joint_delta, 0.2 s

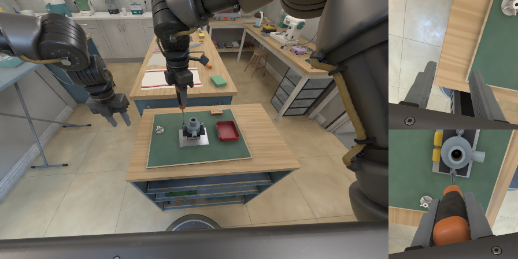R joints 132 -12 -128 77 -52 50 -114, 539 27 265, 1 -1 -100, -90 -44 0, 29. L joints 125 35 -121 113 -70 22 -13, 489 272 194, 0 0 -100, 6 -100 0, 43. Torso joints 736. Base. Head -2 50. Camera 126 -3 568, 65 -3 -76, -4 -100 0

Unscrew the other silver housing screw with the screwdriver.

R502499501493494511507471 B500500500
